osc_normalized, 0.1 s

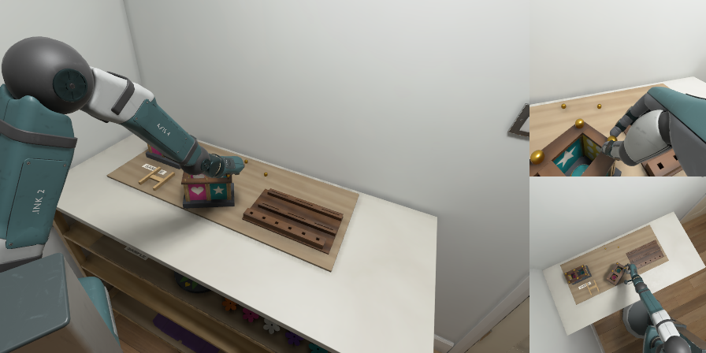R 346 -510 147, 56 -11 -82, -20 -98 0, 2, tips 16 36 124, 16 60 125, 6 45 63. Base. Camera -340 -194 724, 65 -44 -62, -53 -85 4

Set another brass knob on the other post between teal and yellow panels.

[-0.001, -0.003, -0.012, 0.000, 0.000, 0.000, 1.00, 0.000, 0.000, 0.000, 0.000, 0.000, 0.000, 0.000, 0.000, 0.000, 0.000, 0.000, 0.000]
